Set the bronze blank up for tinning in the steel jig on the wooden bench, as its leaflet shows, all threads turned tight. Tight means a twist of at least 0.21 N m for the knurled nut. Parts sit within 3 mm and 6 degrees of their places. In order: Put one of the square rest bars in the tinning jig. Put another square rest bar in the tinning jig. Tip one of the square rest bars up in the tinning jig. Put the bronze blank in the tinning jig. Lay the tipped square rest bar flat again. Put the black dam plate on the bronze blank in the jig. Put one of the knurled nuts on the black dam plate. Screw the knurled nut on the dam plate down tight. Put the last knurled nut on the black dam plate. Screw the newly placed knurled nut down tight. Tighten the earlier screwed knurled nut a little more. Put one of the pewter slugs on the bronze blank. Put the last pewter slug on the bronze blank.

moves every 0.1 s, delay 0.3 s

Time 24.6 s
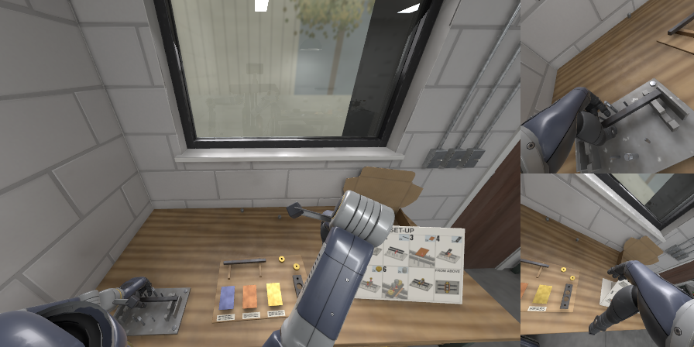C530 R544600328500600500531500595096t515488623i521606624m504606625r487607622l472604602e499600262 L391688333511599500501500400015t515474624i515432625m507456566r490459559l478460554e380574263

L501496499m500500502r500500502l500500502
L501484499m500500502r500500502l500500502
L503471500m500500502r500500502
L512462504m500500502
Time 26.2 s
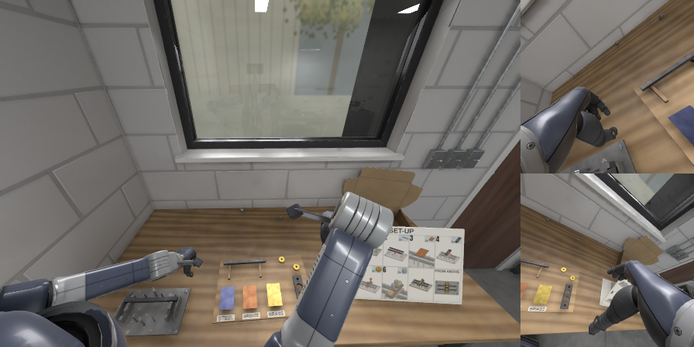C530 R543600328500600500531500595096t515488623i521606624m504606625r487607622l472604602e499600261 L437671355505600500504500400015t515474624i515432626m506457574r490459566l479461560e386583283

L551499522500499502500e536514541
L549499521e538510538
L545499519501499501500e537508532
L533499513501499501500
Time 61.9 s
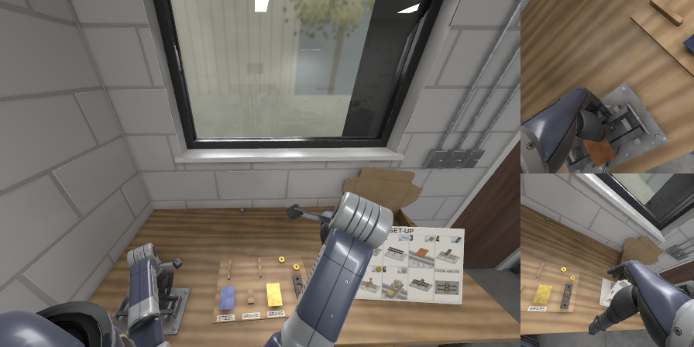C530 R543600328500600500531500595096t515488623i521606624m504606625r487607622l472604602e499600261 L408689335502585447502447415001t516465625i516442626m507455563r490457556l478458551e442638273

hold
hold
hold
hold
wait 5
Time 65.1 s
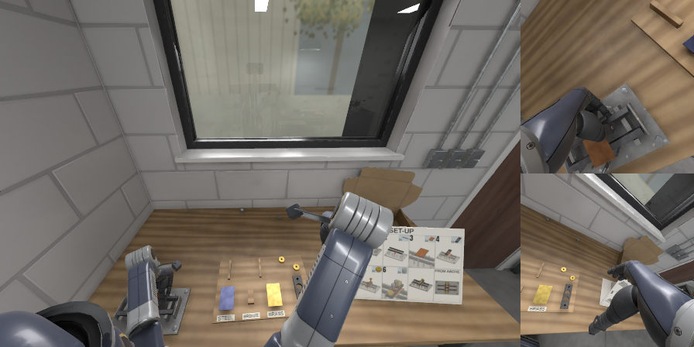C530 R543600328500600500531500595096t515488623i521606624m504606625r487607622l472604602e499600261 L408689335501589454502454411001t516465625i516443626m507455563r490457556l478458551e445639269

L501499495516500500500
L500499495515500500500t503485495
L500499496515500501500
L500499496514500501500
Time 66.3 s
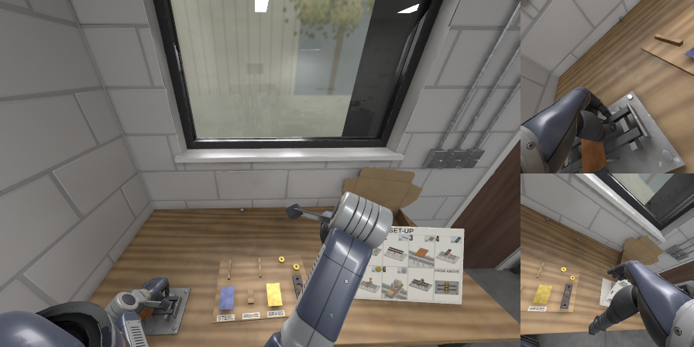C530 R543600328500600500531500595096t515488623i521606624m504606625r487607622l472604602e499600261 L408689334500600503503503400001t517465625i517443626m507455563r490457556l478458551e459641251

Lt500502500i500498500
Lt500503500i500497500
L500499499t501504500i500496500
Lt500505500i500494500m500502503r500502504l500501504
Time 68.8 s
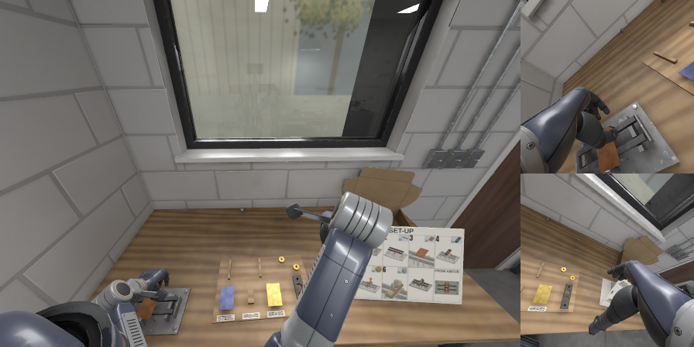C530 R543600328500600500531500595096t515488623i521606624m504606625r487607622l472604602e499600261 L412673334500600503498503400024t515480624i515426625m506456575r490460566l479460559e458641252

L558500503500519500500
L557500503500519500500
L557499503500519500500
L558499503500519499500
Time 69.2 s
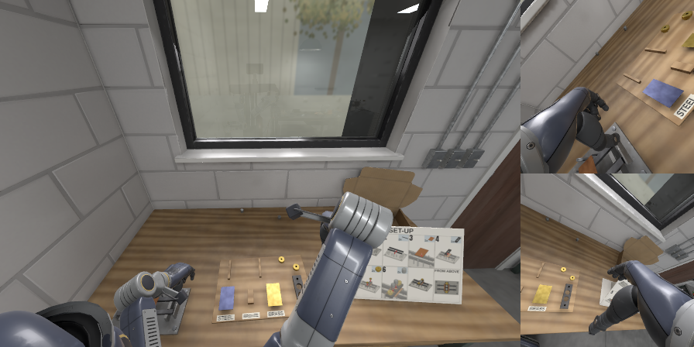C530 R543600328500600500531500595096t515488623i521606624m504606625r487607622l472604602e499600261 L438671336500600503469503405033t515486625i515420626m506456575r490460566l479460559e460640245

L558499503500519499500
L558499503500519500500
L558499503500518500500
L557500503500518500500
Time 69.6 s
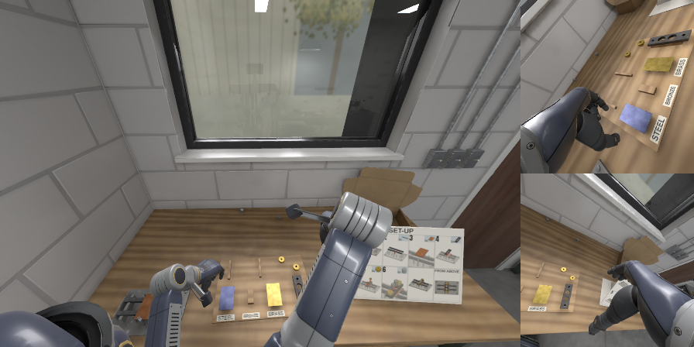C530 R543600328500600500531500595096t515488623i521606624m504606625r487607622l472604602e499600261 L464671338501600502442502418033t515486625i515420626m506456575r490460566l479460559e457640245

L557499503500519499500
L558499503500519499500
L558499503500519500500e492498540
L558499503500519500500e494495545
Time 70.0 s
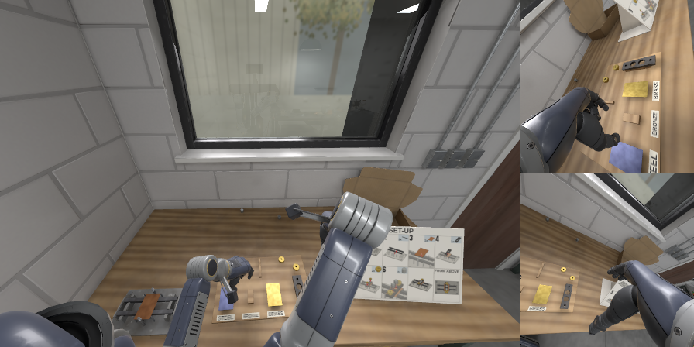C530 R543600328500600500531500595096t515488623i521606624m504606625r487607622l472604602e499600261 L489671340501600501421501438033t515486625i515420626m506456575r490460566l479460559e452641255

L557499504500518499500
L557499504501518499500
L555499503501517499500
L550499503500516499500
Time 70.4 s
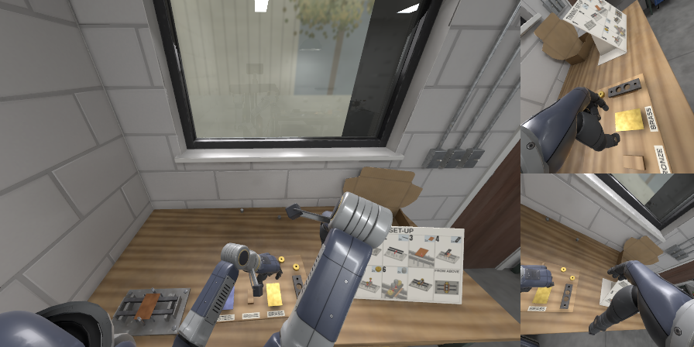C530 R543600328500600500531500595096t515488623i521606624m504606625r487607622l472604602e499600261 L515671341500600500407500464033t515486625i515420626m506456575r490460566l479460559e451638274

L536498502500512499500
L522498501501507499500
L510499500501503499500
hold
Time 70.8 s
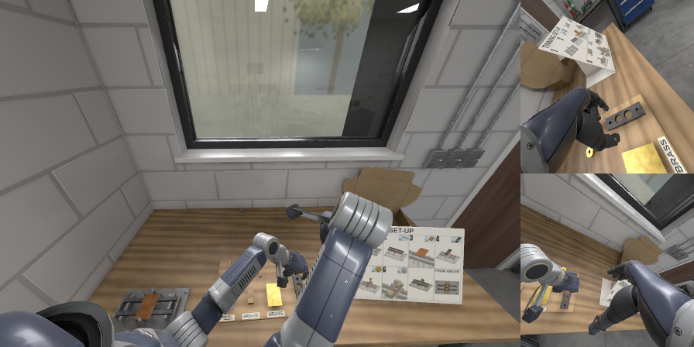C530 R543600328500600500531500595096t515488623i521606624m504606625r487607622l472604602e499600261 L537671343500600500401500489033t515486625i515420626m506456575r490460566l479460559e457632291

L500499499
hold
L500502499
L499515498
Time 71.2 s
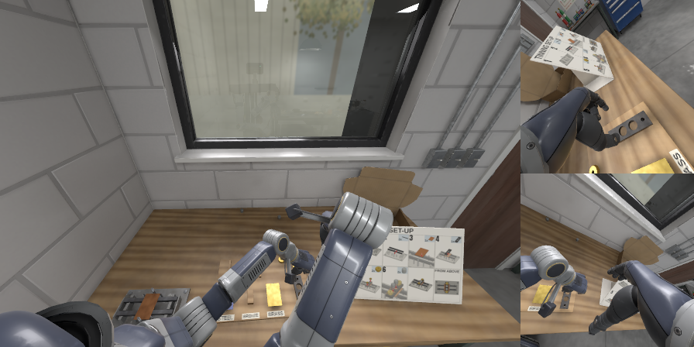C530 R543600328500600500531500595096t515488623i521606624m504606625r487607622l472604602e499600261 L541671343501600500400501493033t515486625i515420626m506456575r490460566l479460559e459631293

L498529497
L497537497499500499500
L498539497
L499531498
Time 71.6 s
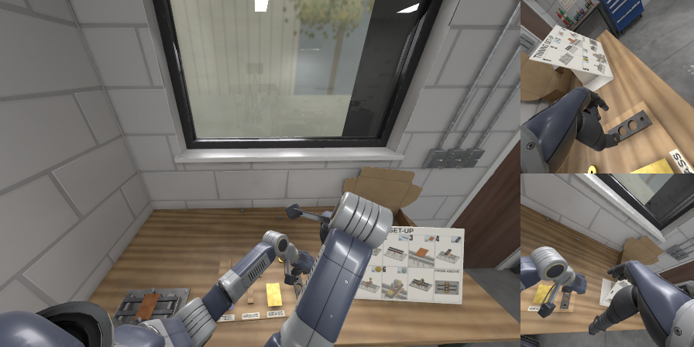C530 R543600328500600500531500595096t515488623i521606624m504606625r487607622l472604602e499600261 L541676343501600500400501493033t515486625i515420626m506456575r490460566l479460559e458632291

L499520499
L500509499501500500500
hold
hold
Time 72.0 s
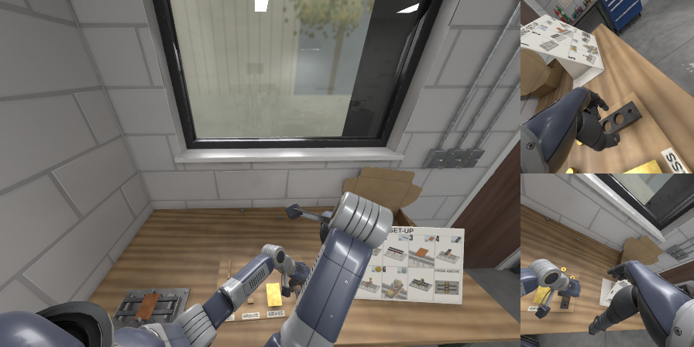C530 R543600328500600500531500595096t515488623i521606624m504606625r487607622l472604602e499600261 L540691343502600499400502493033t515486625i515420626m506456575r490460566l479460559e459632290

hold
Lt500493500i500504500
Li500505500
Lt500493500i500505500
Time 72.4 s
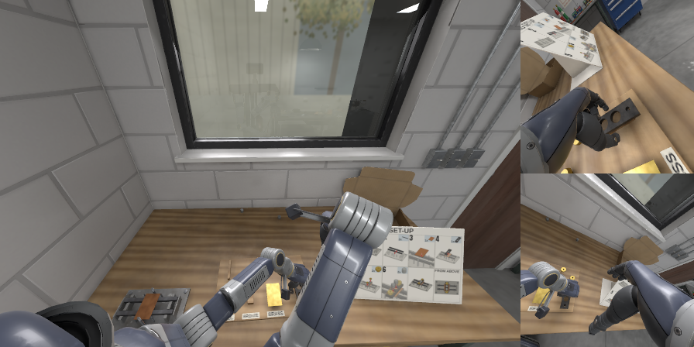C530 R543600328500600500531500595096t515488623i521606624m504606625r487607622l472604602e499600261 L540692343502600500400502493033t515486625i515420626m506456575r490460566l479460559e459633289

Lt500495500i500506500
Lt500495500i500506500
Li500506500
Lt500499499i500503499
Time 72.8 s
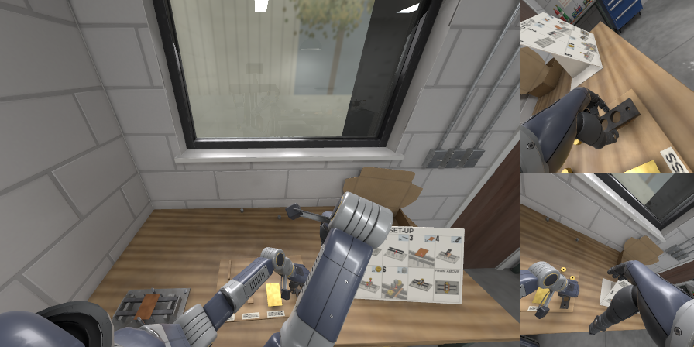C530 R543600328500600500531500595096t515488623i521606624m504606625r487607622l472604602e499600261 L540692343502600500400502493023t515478625i516425626m506456575r490460566l479460559e459633289

Lt501488497i501513497m500500498r500499498l500500499
Lt502478493i503523493m501500497r500500497l500500497
Lt502471490i503529490
L500496499m500500497r500500497
L500483499t502472491i504528491m500500497r500500497l501499498
L500468499m500500497l501499498
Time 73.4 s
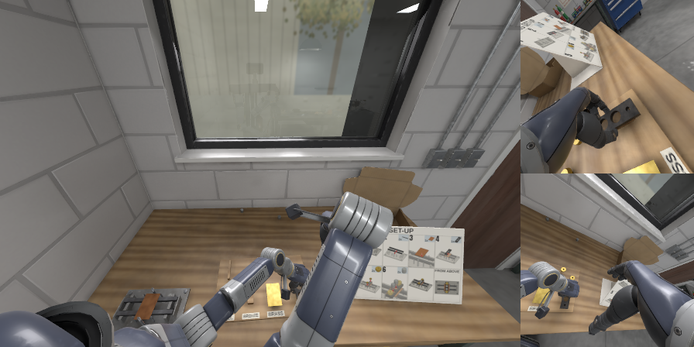C530 R543600328500600500531500595096t515488623i521606624m504606625r487607622l472604602e499600261 L540692343502600500400502493019t516476624i516429625m506456572r490460564l479460557e459633289

L500453499m500500497r500500497l501499498
L498445498500498500500m500500497l500500498
L485449497500490500500
L469460496500481500500m500500497r500499497l500500498
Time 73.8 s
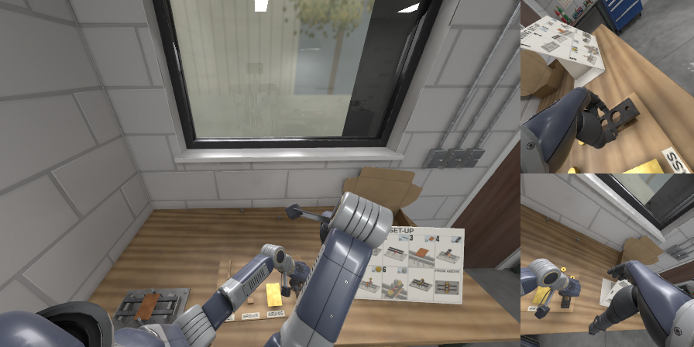C530 R543600328500600500531500595096t515488623i521606624m504606625r487607622l472604602e499600261 L540683342502600500400502493018t515476624i516429625m507456569r490460561l479459555e458633289

L455477494499473500500
L446492493499468501500
L443499493500465501500t503472491m500499498r499499499l500499499
L443500493500465500500
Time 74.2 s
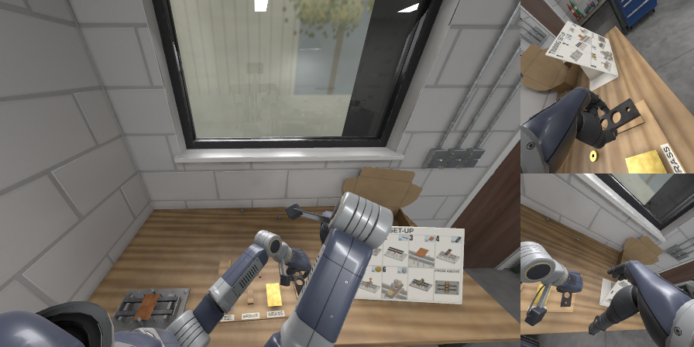C530 R543600327500600500531500595096t515488623i521606624m504606625r487607622l472604602e498600261 L530663341502600501404502473018t515476624i516429625m506456565r490459558l479459552e453637280

L443500493500465500500
L443500493500464501500r500498499
L443499493500464501500
L443499493499465501500
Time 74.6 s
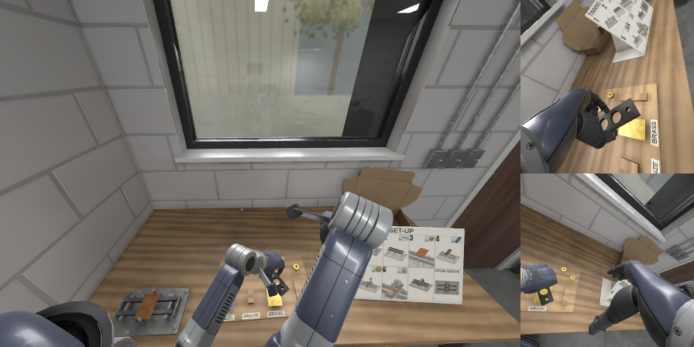C530 R543600328500600500531500595096t515488623i521606624m504606625r487607622l472604602e499600261 L506663339502600501431502428019t515476624i516429625m506455563r490459557l478458551e452641255

L443500493499465501500
L442500494500465501500
L442499494500465501500e512495484
L443499493500465501500e512497491
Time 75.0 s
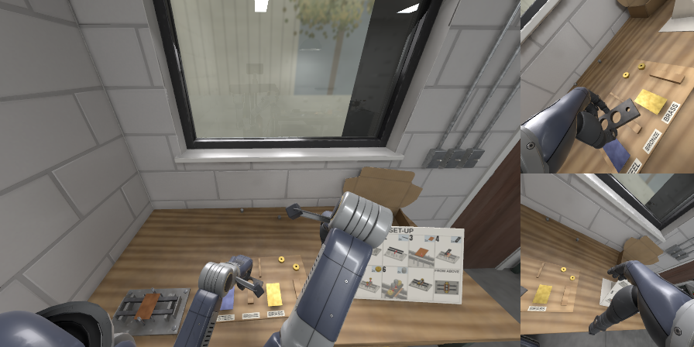C530 R543600328500600500531500595096t515488623i521606624m504606625r487607622l472604602e499600261 L480663337501600501478501402019t515476624i516429625m506455563r490457556l478458551e454639239

L444500493500465501500
L443500493500465501500
L442499493500464501500
L442499493500464501500
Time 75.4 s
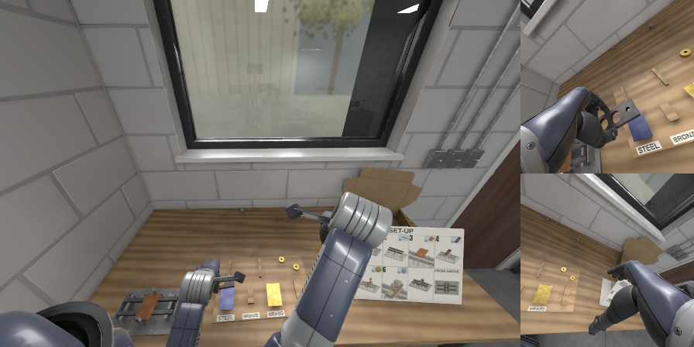C530 R543600328500600500531500595096t515488623i521606624m504606625r487607622l472604602e499600261 L455663334500600501531501405019t515476624i516429625m506455563r490457556l478458551e459638234

L443499494499465501500
L443499494499465500500
L444499493500465500500
L445499493500466501500t504472491
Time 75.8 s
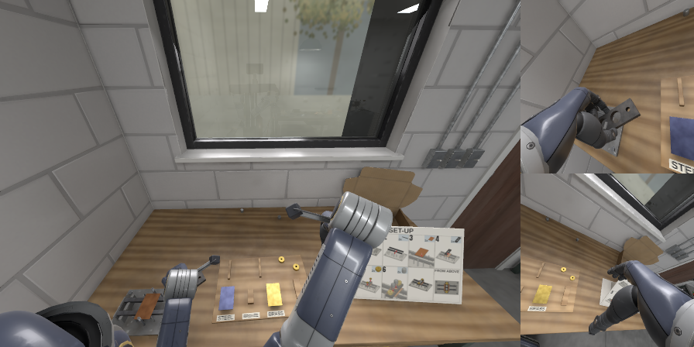C530 R543600328500600500531500595096t515488623i521606624m504606625r487607622l472604602e499600261 L429663331499600501576501435019t515476624i516429625m506455563r490457556l478458551e459639242

L448504493500468501500
L456511494500473500500
L475515496500484500500
L493514498
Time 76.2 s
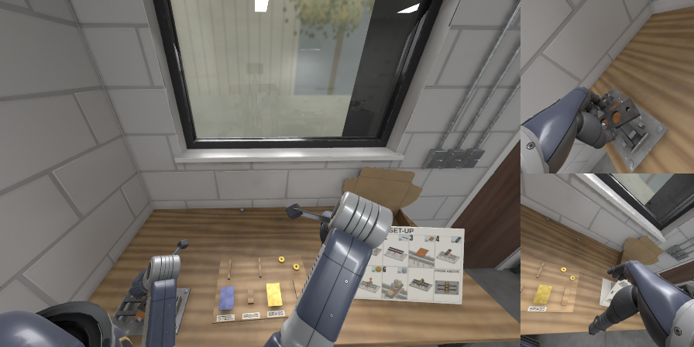C530 R543600328500600500531500595096t515488623i521606624m504606625r487607622l472604602e499600261 L404663329499600501599501483019t515476624i516429625m506455563r490457556l478458551e453641255

L501508498
hold
hold
hold
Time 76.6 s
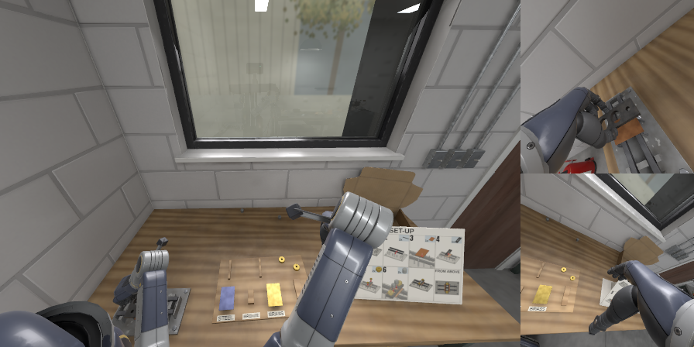C530 R543600328500600500531500595096t515488623i521606624m504606625r487607622l472604602e499600261 L395670328499600500600501503019t516476624i516429625m506455563r490457556l478458551e452641258

L501509501499500501500
L501518501498500501500
L502517500
L502511499
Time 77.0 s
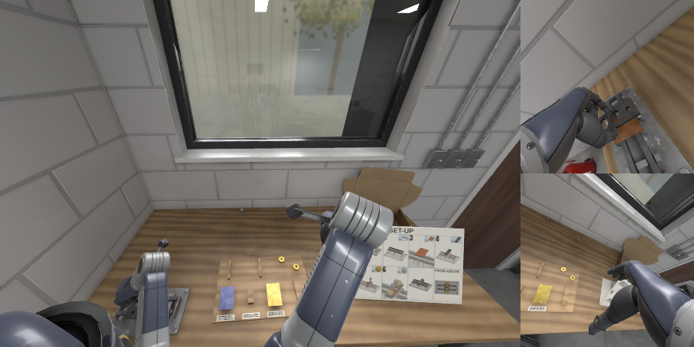C530 R543600328500600500531500595096t515488623i521606624m504606625r487607622l472604602e499600261 L394671328499600500600501503019t516476624i516429625m506455563r490457556l478458551e452641258

L501505499
hold
hold
L500503498
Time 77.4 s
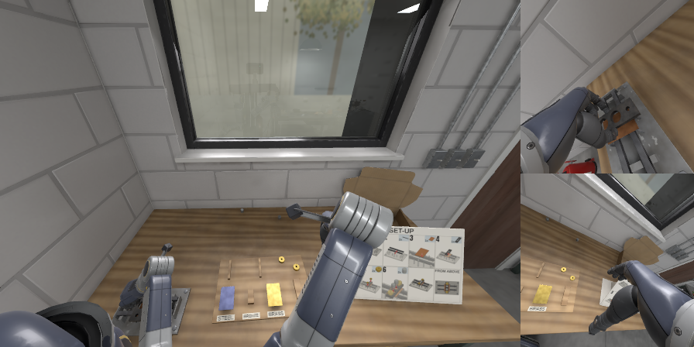C530 R543600328500600500531500595096t515488623i521606624m504606625r487607622l472604602e499600261 L395678328498600498600502503019t516476624i516429625m506455563r490457556l478458551e452641257

L500508497
L501510497
L501509498
L501508499
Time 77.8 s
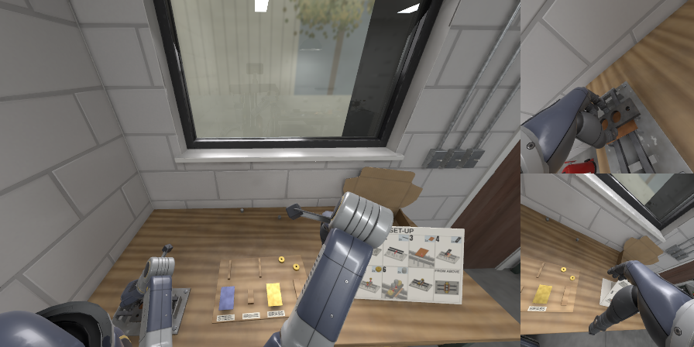C530 R543600328500600500531500595096t515488623i521606624m504606625r487607622l472604602e499600261 L395680328498600498600502503019t516476624i516429625m506455563r490457556l478458551e453641257

L500507499
L501505499
hold
hold
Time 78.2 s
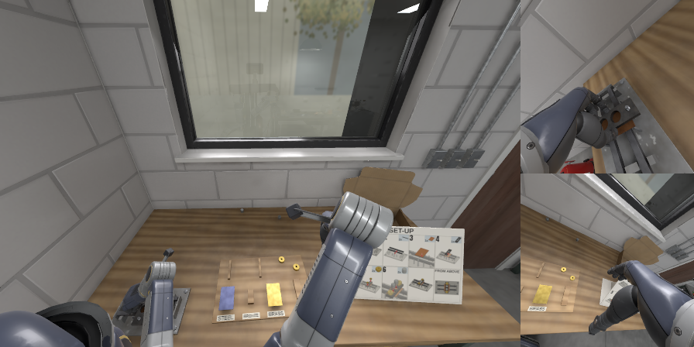C530 R543600328500600500531500595096t515488623i521606624m504606625r487607622l472604602e499600261 L395684328498600498600502503019t516476624i516429625m506455563r490457556l478458551e453641256

hold
Lt503479494i502521494
L500501498t501493499i501507499
Lt500501500i500499500
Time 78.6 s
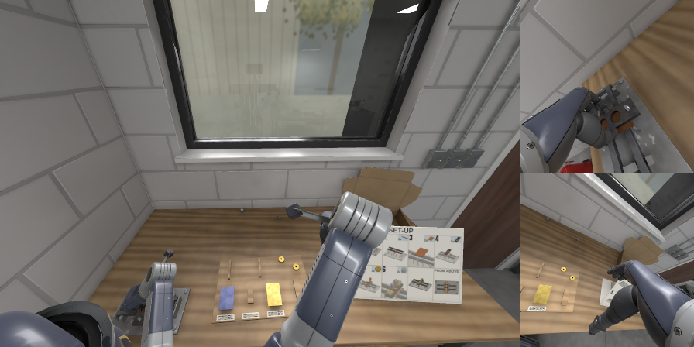C530 R543600328500600500531500595096t515488623i521606624m504606625r487607622l472604602e499600261 L395685328498600498600502503019t515476624i516429625m506455563r490457556l478458551e453641257

Lt500502500i500498500
Lt500503500i500497500
Lt500504500i500497500
Lt500510500i500493500m500501505r500502503l500501501
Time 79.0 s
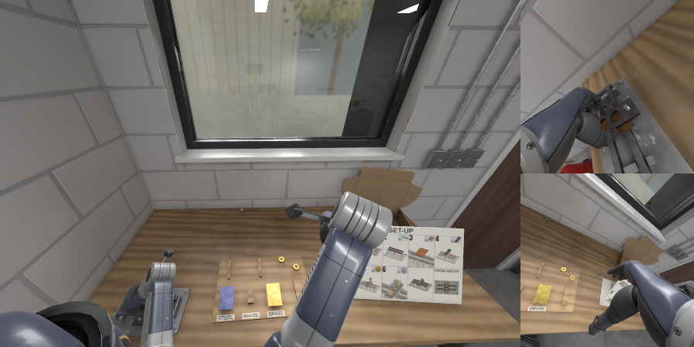C530 R543600328500600500531500595096t515488623i521606624m504606625r487607622l472604602e499600261 L394685328498600499600502503021t516477624i516427626m506455563r490457556l478458551e453641257

Lt500510500i500496500m500502507r500503504l501502505
Lt500510500m500502508r500502506l500501504
Lt500502500m500500506r500501503l500501503
L501497499t500498500m500499504r500500502l500500502
